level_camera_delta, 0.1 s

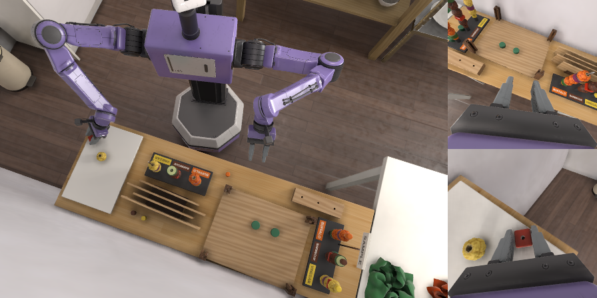R -611 1269 349, -60 74 -30, -45 0 89, 37. L 121 1054 215, -8 74 -67, -99 0 12, 39. Base. Camera 1303, 0 97 23, 100 0 0

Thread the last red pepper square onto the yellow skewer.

R514463493500496500498 L500500500 B500500500
